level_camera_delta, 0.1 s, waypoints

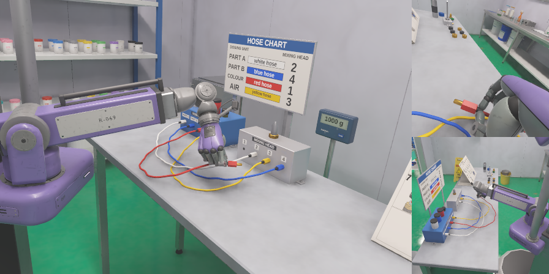R 84 408 905, 37 93 4, -12 9 -99, 0, tips 18 38 104, 19 55 103, 7 32 70, -8 29 64, -17 31 56. Base. Camera 479, 2 33 94, 100 -6 0

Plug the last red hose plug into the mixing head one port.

R500500550501481501500t501506496i502493496m500500500r500500499l501500501 B500500501
